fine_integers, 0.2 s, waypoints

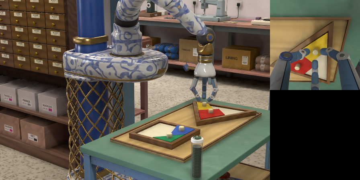R 464 6 67, 1 -1 -100, 50 87 -1, 32, tips 0 -24 146, 21 12 146, -21 12 146. Base. Camera 1363 -1556 578, -61 75 -26, 78 63 -1
46442,605,6700,8049,30287,-144,3171,0,-2368,14621,2091,1180,14598,-2068,1193,14642,0,0,0

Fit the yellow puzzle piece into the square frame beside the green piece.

46466,631,6640,8086,30291,-108,3173,0,-2378,14620,2081,1164,14590,-2054,1176,14632,-6,7,1
